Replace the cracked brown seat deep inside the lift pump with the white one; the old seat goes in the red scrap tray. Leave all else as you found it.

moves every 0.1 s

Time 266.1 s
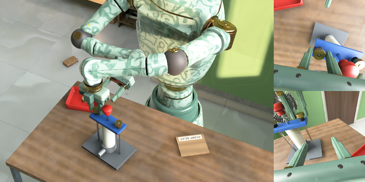C544 R471805557442530425421503562064e441790634 L464797527502600501587499450035e535735530

L500499500499448500500
L500500501500446500500
L501500501500446500500
L501499500499445500500
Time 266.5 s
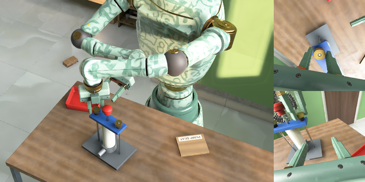C544 R471805557442530425421503562064e441790634 L464797527501600501596498527035e535736530

L500499500499445500500
L500499501499445500500
L500500501499446500500
L500500500500445500500
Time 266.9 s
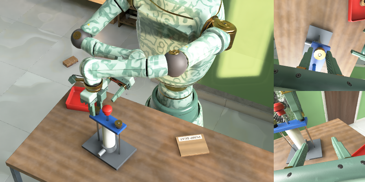C544 R471805557442530425421503562064e440790634 L464797527501600500546499589035e535737529

L501499500500445500500
L501499500499445499500
L500500501499446499500
L500500501499445500500
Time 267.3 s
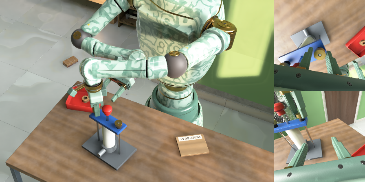C544 R471805557442530425421503562064e440790634 L464797527502600501466500594035e535738529

L500499501499445500500
L501499500500446500500
L500499500499446500500
L500500501499445500500e501509498
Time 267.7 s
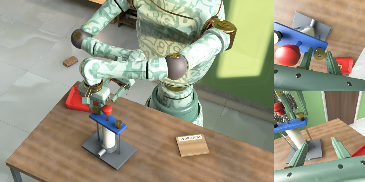C544 R471805557442530425421503562064e440790634 L464797527501600501412501548035e535739529

L501500501499446500500
L501500500500445500500
L500499500500446500500
L500499500500446499500
